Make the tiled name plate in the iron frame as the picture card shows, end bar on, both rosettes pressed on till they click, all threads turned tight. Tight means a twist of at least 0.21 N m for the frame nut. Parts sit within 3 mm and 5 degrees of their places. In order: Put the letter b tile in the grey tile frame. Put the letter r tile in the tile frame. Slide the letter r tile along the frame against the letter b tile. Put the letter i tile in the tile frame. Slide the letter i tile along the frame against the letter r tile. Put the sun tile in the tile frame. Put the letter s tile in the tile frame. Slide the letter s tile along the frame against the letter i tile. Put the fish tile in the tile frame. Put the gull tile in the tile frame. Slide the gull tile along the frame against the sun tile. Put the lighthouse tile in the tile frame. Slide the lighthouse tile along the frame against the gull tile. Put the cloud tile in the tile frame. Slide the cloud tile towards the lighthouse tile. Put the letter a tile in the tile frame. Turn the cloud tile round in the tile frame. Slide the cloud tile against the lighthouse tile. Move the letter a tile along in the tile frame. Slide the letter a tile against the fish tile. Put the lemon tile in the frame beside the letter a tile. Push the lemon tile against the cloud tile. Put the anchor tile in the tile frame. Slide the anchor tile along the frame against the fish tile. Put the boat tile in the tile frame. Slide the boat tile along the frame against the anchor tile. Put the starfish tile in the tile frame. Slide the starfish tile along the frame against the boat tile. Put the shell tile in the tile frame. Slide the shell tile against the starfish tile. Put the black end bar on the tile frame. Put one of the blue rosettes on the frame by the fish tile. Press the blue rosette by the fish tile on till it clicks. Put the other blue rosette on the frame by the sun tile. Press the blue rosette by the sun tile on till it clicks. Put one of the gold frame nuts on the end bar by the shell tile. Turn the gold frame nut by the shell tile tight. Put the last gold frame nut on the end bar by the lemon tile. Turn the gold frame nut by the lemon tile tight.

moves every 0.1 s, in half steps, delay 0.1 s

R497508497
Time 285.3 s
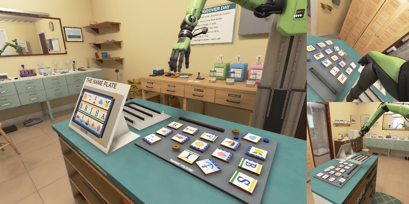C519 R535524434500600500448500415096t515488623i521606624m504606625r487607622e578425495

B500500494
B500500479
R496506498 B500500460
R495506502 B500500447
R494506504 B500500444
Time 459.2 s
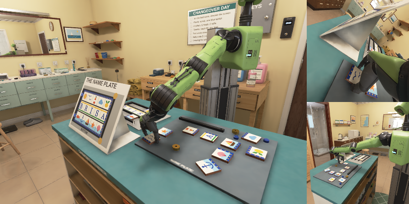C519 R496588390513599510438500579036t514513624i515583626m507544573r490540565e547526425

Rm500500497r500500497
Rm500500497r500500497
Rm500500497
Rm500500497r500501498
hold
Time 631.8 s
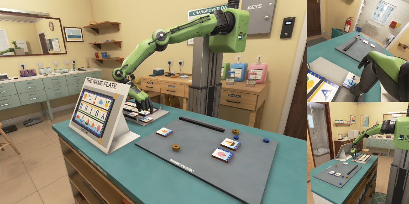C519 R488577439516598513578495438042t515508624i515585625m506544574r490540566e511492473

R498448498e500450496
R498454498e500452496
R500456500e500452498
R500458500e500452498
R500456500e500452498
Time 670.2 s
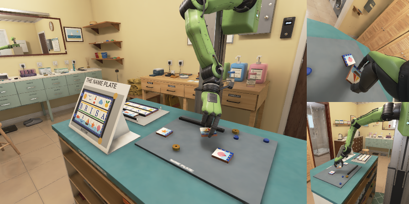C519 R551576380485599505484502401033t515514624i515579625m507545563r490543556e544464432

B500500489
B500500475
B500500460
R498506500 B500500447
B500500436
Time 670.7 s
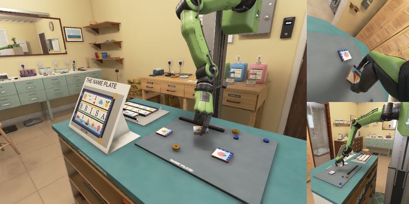C519 R542576385485599506478502403033t515514624i515580625m507545563r490543556e538464437

R498506498 B500500428
B500500424
B500500423
R502506498 B500500424
B500500429
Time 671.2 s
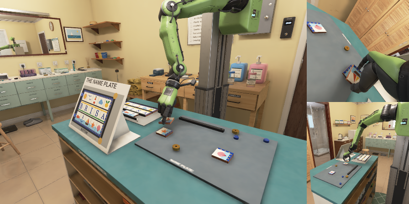C519 R510576411487599510454503411033t515514624i515579625m507545563r490543556e520464462

B500500437
B500500448
R503506495 B500500461
R502506493 B500500476
hold
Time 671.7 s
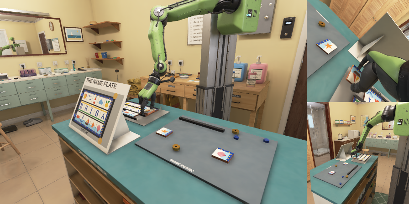C519 R490576438489599512436502423033t515514624i515579625m507545563r490543556e510464486

R502504493
hold
hold
hold
hold
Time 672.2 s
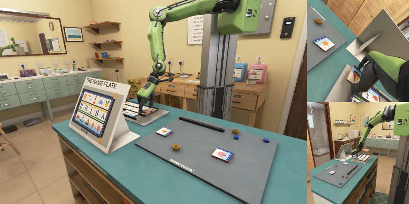C519 R489576440490599512435502424033t515514624i515579625m507545563r490543556e509464488

hold
hold
hold
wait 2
R497518497499500502500
R494532495497500503500
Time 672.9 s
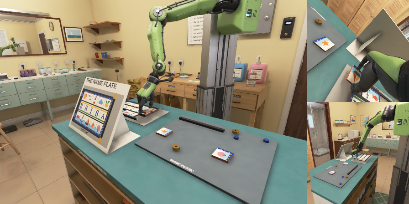C519 R489576440489599512435502424033t515514624i515579625m507545563r490543556e509464488

R497544497497500503500
R501544498
R503538497
R501526496498500499500
R499514496
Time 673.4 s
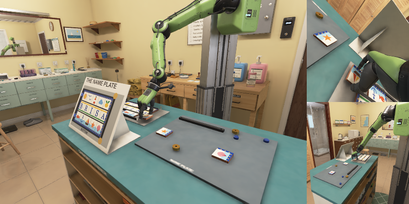C519 R488585440488599510435500424033t515514624i515579625m507545563r490543556e514478497

R499506498
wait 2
Rt501510499r500501500
hold
R500500500
R501500502
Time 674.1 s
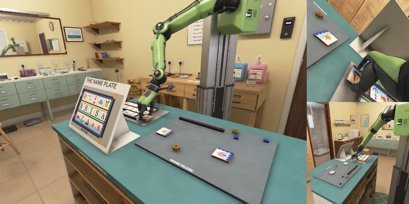C519 R488586440488599510435500424033t515514624i515580625m507545563r490543556e515480498

R501500502500500500500
hold
hold
R498508499
R498514499
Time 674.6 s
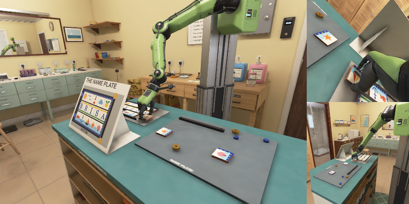C519 R489585440489599510435500424033t515514624i515580625m507545563r490543556e514479498

R499516498
R500514500
R499510498
R499508498499500498500
R501506498
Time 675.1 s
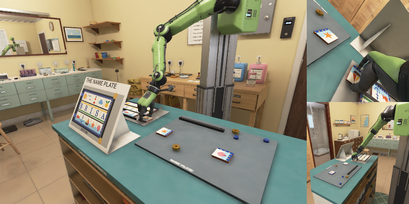C519 R488588440488599510435500424033t515514624i515580625m507545563r490543556e516483498

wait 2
Rt501507500i500494500
Rt500502500i500498500
Rt500499500i500501500
Rt500498500i500502500
Rt500496500i500503500
Rt500496500i500504500
Rt500495500i500504500m500499505r500498504
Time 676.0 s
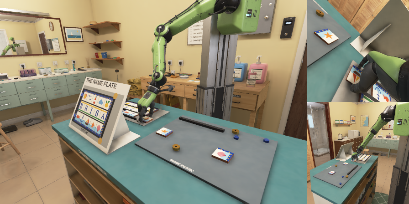C519 R488588440489599509435500424038t514511624i515583625m507545563r490543556e516483499

Rm500498507r500497506
Rt501498500i500501500m500498508r500497507
Rm500500506r500499506
R500500500m500501504
R499492498
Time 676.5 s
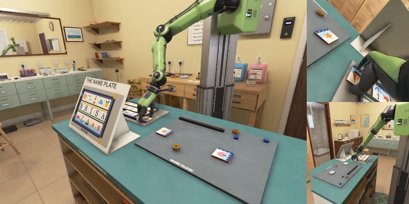C519 R488588440489599509435500424042t515507624i515586625m507543572r490540564e516483499

R501484498499500496500r500500501
R510484499497496488500m500500501r500500501
R519490501496494478500
R529496500493496469500
R537500497491498463500
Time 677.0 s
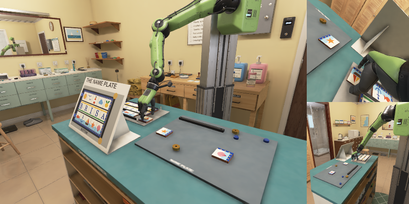C519 R492585440500600506438504422043t515507624i515586625m507544574r490540566e513477497

R540502494490504459500
R537504497490512461500
R523514501490518465500
R511524507489520470500
R497524509489514478500
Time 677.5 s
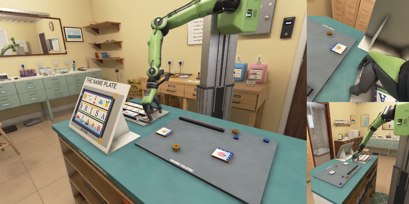C519 R501585440532595495435518426043t515507624i515586625m507544574r490540566e512474497

R488516510494506487500
R482510510498500494500
R481508508
R483508507
R487506506
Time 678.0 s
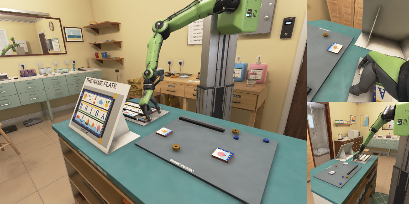C519 R499586443540591490434521428043t515507624i515586625m507544574r490540566e514478500

R491506505
hold
R497508497501500502500
hold
hold
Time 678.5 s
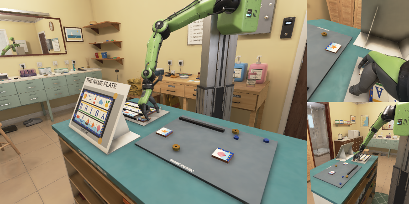C519 R497586444539592491433521428043t515507624i515586625m507544574r490540566e514478501

hold
hold
R487508506
R475508516
R460508528502500501500
R449506538504502505500
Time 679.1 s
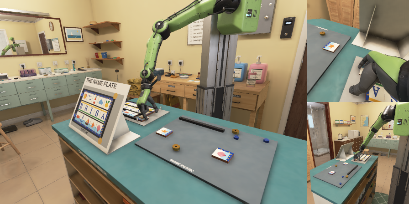C519 R494586447539592491434521428043t515507624i515586625m507544574r490540566e514478501

R442506544504504505500
R442506544503506503500
R452506535501506502500
R465504523501506502500
R478488509503502497500
